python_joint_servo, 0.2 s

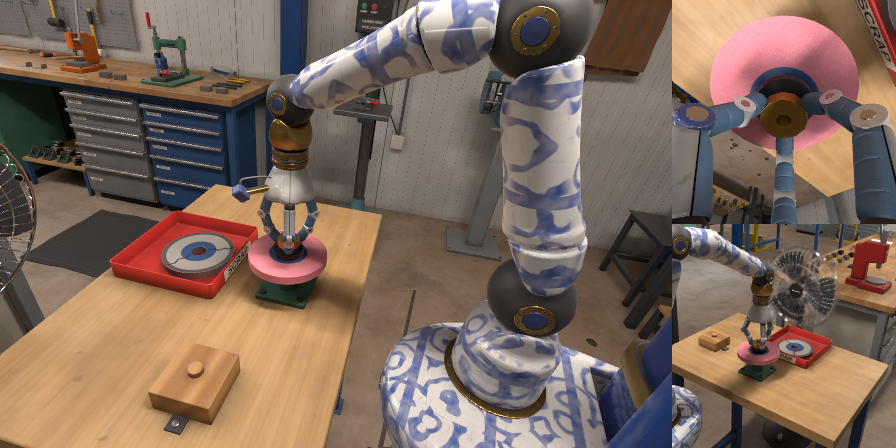R joints -4 11 -9 108 2 61 55, 461 -27 122, 0 1 -100, 49 -87 -1, 35, tips 0 -26 146, 22 13 146, -22 13 146. Torso joints 495. Base. Camera 192 469 503, 29 -80 -52, -92 -38 8
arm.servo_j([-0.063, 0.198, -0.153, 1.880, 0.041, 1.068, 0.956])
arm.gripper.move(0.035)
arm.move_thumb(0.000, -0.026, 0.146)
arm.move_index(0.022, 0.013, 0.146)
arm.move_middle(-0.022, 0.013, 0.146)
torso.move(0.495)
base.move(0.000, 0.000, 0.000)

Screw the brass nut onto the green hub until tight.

arm.servo_j([-0.112, 0.198, -0.207, 1.881, 0.052, 1.067, 1.426])
arm.gripper.move(0.021)
arm.move_thumb(0.000, -0.003, 0.136)
arm.move_index(-0.002, 0.000, 0.132)
arm.move_middle(0.003, -0.006, 0.130)
